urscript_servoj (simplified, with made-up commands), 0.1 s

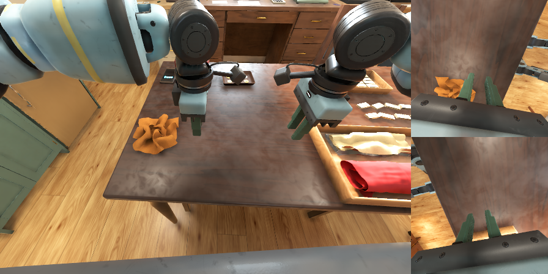R joints 144 54 -101 117 103 -89 -22, 462 -241 131, 1 1 -100, 100 -10 1, 25. L joints 138 13 -94 94 104 -88 -16, 488 4 130, 0 0 -100, -99 11 0, 25. Torso joints 289. Base. Head -3 52. Camera 224 -3 422, 61 -3 -79, -5 -100 0
right: servoj([2.5199, 0.9376, -1.7557, 2.0475, 1.7942, -1.5516, -0.3847])
right: rq_move(197)
left: servoj([2.4136, 0.2346, -1.6446, 1.6376, 1.8073, -1.5398, -0.2878])
left: rq_move(198)
set_torso([0.289])
set_base([0.000, 0.000, 0.0000])
set_head([-0.0516, 0.9083])

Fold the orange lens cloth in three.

right: servoj([2.5198, 0.9387, -1.7558, 2.0475, 1.7941, -1.5515, -0.3857])
left: servoj([2.4138, 0.2332, -1.6447, 1.6365, 1.8074, -1.5402, -0.2876])
set_base([0.000, 0.016, -0.0003])
